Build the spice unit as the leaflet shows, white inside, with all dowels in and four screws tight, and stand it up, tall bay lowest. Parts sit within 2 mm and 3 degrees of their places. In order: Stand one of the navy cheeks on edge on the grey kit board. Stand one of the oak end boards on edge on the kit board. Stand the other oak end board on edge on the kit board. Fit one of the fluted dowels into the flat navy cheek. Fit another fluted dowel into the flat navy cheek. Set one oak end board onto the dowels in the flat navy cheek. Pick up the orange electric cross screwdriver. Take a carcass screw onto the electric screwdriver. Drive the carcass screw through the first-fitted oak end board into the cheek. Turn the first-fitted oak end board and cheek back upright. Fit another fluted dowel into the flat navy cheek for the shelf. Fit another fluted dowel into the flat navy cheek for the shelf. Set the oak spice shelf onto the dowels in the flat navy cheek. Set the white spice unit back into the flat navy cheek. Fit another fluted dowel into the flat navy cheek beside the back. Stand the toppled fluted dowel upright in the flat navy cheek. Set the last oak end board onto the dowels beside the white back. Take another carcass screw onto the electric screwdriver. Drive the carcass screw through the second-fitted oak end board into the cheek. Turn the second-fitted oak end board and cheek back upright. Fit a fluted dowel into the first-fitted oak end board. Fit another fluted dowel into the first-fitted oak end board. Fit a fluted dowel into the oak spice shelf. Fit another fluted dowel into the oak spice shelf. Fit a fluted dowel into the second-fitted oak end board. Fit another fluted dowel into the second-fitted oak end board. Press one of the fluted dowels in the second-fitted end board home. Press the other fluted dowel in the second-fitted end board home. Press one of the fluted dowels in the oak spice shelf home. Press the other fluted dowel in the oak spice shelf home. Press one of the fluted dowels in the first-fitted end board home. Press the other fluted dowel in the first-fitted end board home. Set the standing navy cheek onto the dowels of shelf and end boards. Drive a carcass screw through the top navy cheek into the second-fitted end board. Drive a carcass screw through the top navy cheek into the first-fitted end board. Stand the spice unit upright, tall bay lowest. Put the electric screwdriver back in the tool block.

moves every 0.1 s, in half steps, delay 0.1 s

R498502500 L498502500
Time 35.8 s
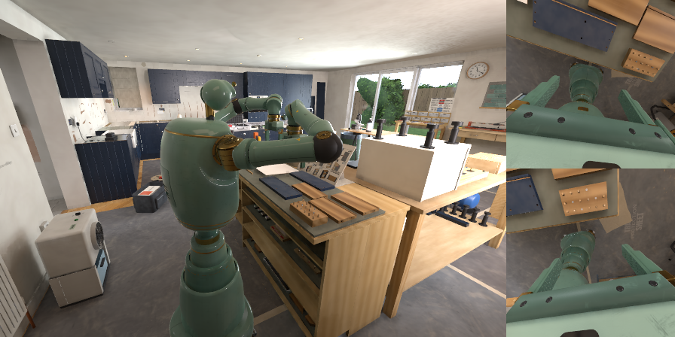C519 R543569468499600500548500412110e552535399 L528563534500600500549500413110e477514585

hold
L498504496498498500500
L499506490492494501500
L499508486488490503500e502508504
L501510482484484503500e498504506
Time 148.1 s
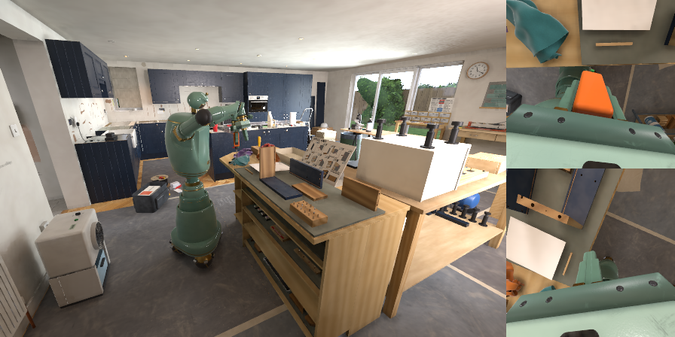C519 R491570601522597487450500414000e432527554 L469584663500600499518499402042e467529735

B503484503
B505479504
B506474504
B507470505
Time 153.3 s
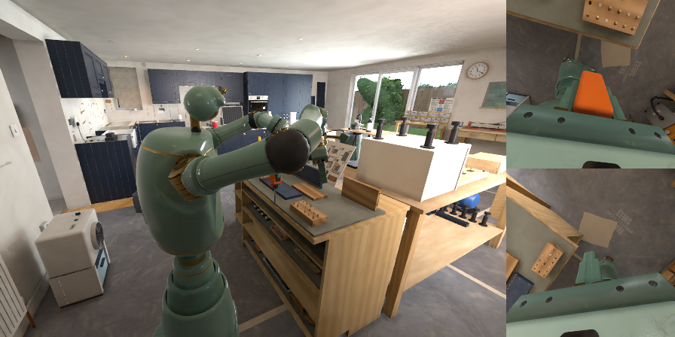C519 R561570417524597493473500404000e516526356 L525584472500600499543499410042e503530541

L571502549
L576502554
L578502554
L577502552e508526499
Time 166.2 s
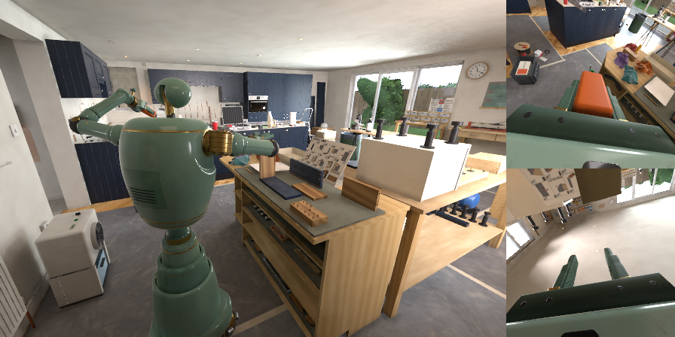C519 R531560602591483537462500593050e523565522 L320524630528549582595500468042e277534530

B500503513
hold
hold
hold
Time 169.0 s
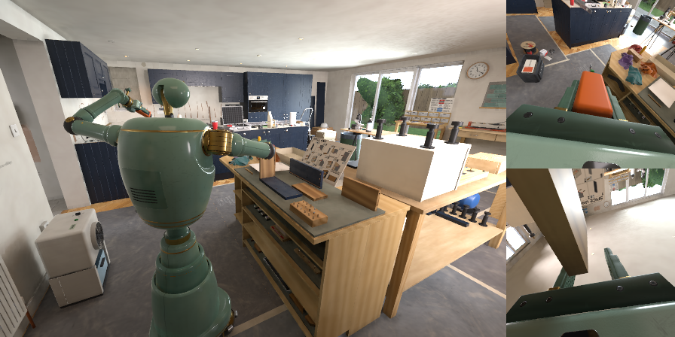C519 R529575607590483540459500591050e518570526 L315524627525549583596500471042e274534525

R502588496
R500594498
R500594498
R500596498
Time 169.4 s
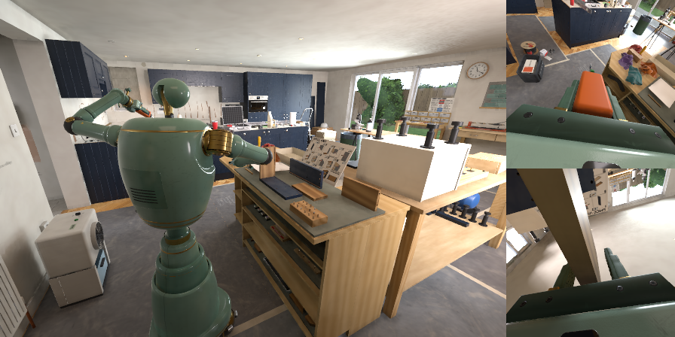C519 R529592606590483540459500591050e515578526 L315524627525549583596500471042e274534525

R500592498
R500582498e465526510
R500568498
R500546500
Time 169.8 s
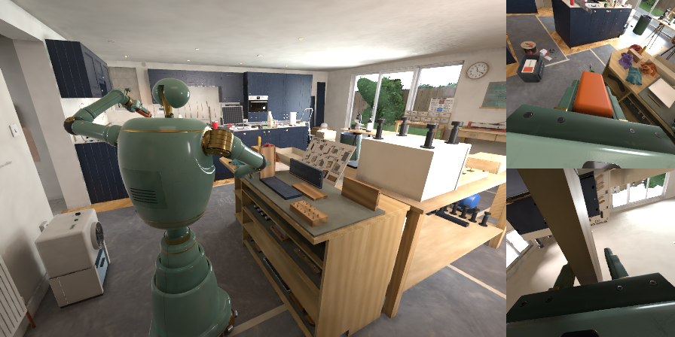C519 R530612606590483540459500591050e507585528 L315524627525549583596500471042e274534525

R500526500
R498512498
hold
R500504498
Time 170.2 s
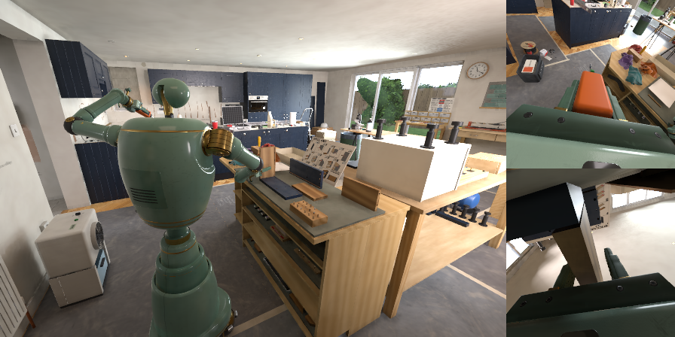C519 R529618606590483540459500591050e503588528 L315524627525549583596500471042e274534525

hold
R502504500500500500460
R500502500500500500460
R500502498500500500465
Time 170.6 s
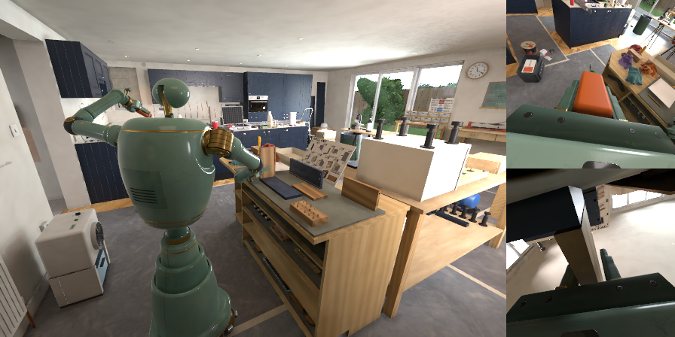C519 R529618606590483540459500591020e503588528 L315524627525549583596500471042e274534525

hold
hold
hold
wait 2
R500500498498500504500
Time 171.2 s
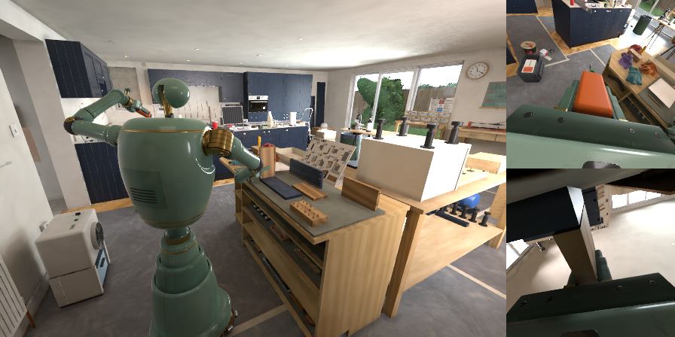C519 R529618606590483540459500591018e503588528 L315524627525549583596500471042e274534525

R502498498495500510500
R502496498493500518500
R502496498490502521500
R502494500488502527500
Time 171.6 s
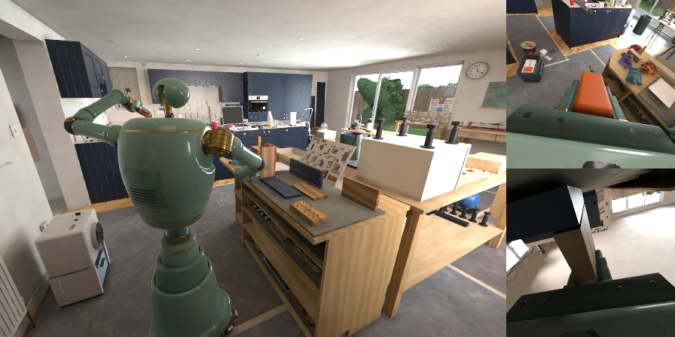C519 R530617606590489542458501591018e507586527 L315524627525549583596500471042e274534525

R502494500486504533500
R502496500485502535500
R502498500486500533500
R504500498486500531500
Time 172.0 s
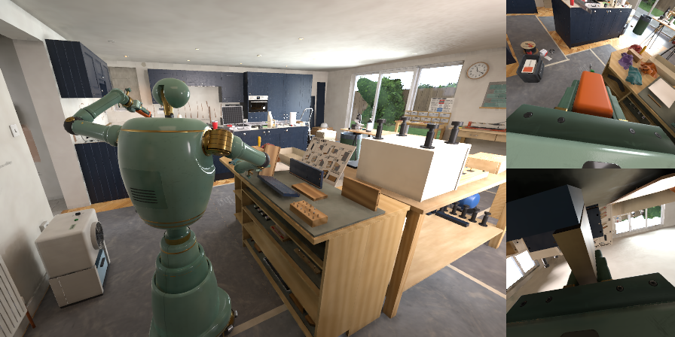C519 R531615607590513540459501591018e513581526 L315524627525549583596500471042e274534525

R502500498486502531500
R502502500486502533500
R504504500486502531500e516472499
R504508500486500531500
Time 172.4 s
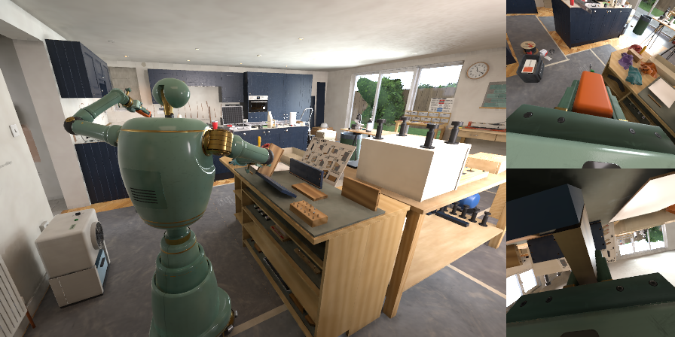C519 R531615607584539537459501591018e517576525 L315524627525549583596500471042e274534525

R502508500486500531500
R502512498486500531500
R500514498486502531500
R500516498486502531500
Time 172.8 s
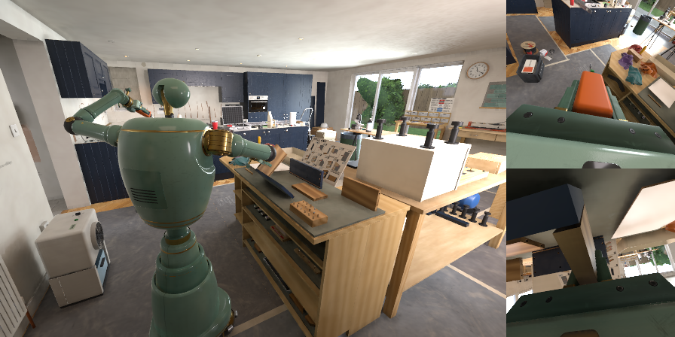C519 R532617607572561533458500591018e520571524 L315524627525549583596500471042e274534525

R500518498486502531500
R498520498486500531500
R496522498486500533500
R494524498486500531500
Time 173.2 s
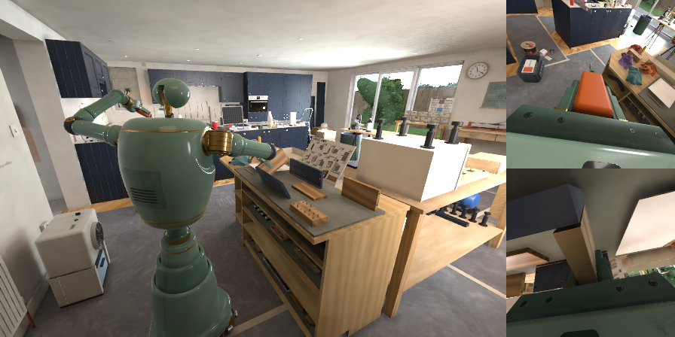C519 R533620607556579524459500591018e521569525 L315524627525549583596500471042e274534525

R494524496486502529500
R494524496488500529500
R496524496488500525500
R496522496490502521500
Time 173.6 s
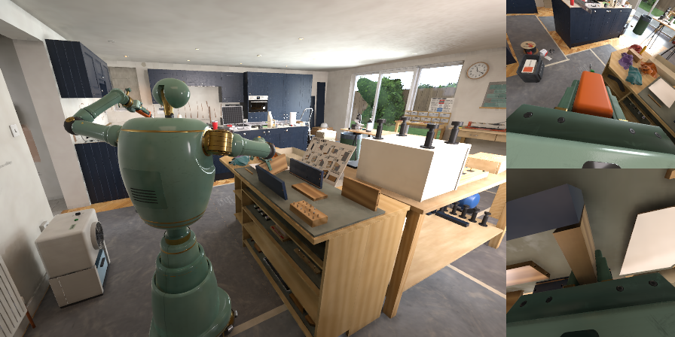C519 R532624607537591516459500591018e519569527 L315524627525549583596500471042e274534525

R494520496493502518500
R496516498493502514500
R496512498495504510500
R496510498498504506500
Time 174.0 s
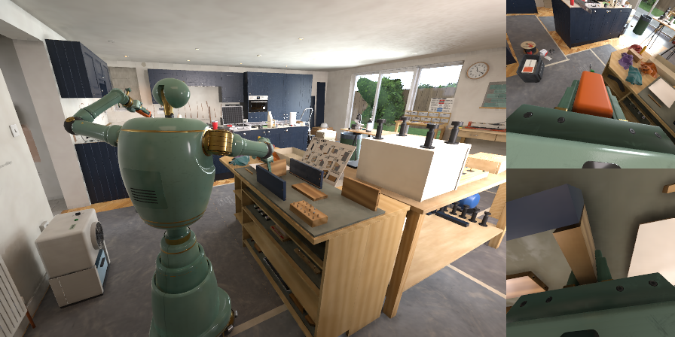C519 R530629606519598508458500591018e515569530 L315524627525549583596500471042e274534525

R498506498498502504500
hold
R500502498
hold
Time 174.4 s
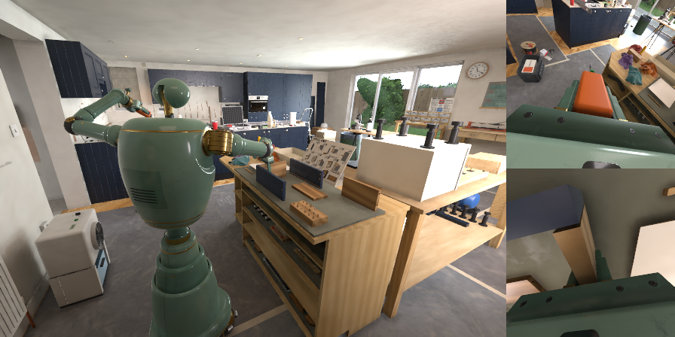C519 R530630606515599506458500591018e514569531 L315524627525549583596500471042e274534525

hold
L499522510501502508500
L500546526503504520500
L503580546502508534500
L506610561503512548500
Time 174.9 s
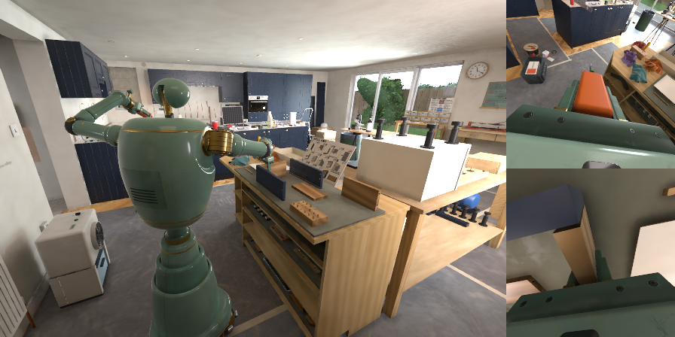C519 R530630606515599506458500591018e514569531 L315528630523551583595507470042e274535527

L515628567504516558500
L528632564506520563500
L542636557507526567500
L555634548507530569500
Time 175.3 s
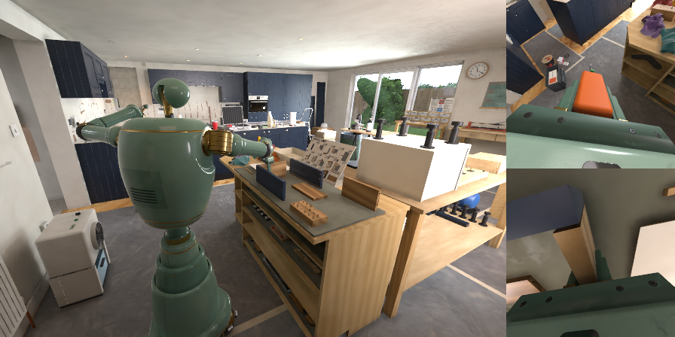C519 R530630606515599506458500591018e514569531 L319555645510556582579545459042e277545540

L572634537509536571500
L582624526511540569500
L595616513515544567500e543568539
L608608502517546567500
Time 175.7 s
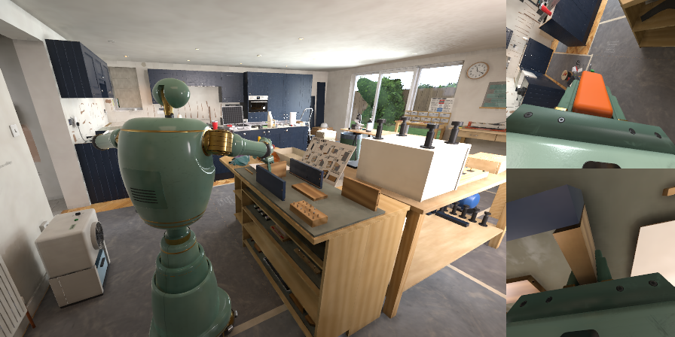C519 R530630606515599506458500591018e514569531 L333583654504554584533579448042e286562552

L619600488519550566500
L626592477520550560500
L633582463524552556500
L638572452526552554500
